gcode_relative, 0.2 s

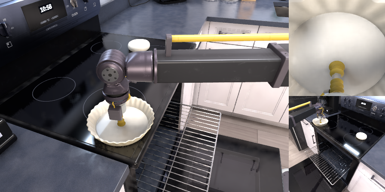R 931 347 925, 0 0 -100, -98 -21 0, 0. Camera 690 705 1360, 32 -72 -62, -92 -38 -4

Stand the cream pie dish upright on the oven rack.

G91 G1 X-6.1 Y-3.8 Z23.6 A0.0 B0.0 C-2.6 S0.0
